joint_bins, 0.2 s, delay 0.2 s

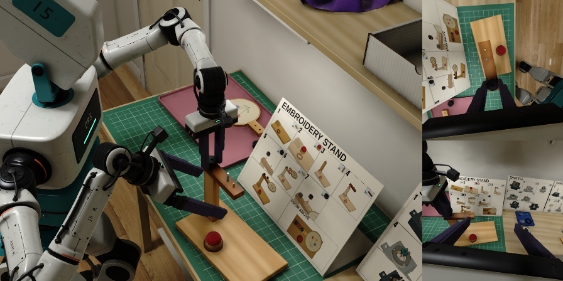R joints 84 64 -43 125 86 -82 -150, 482 -196 345, 66 38 -64, 50 -86 0, 128. L joints 115 15 -98 84 -65 92 18, 458 35 225, -1 0 -100, -76 -65 0, 31. Torso joints 313. Base. Camera 621 -1086 1275, -11 75 -65, 99 14 0

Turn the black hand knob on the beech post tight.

128 128 128 128 128 128 128 255 124 128 133 128 124 132 46 0 128 128 128 128
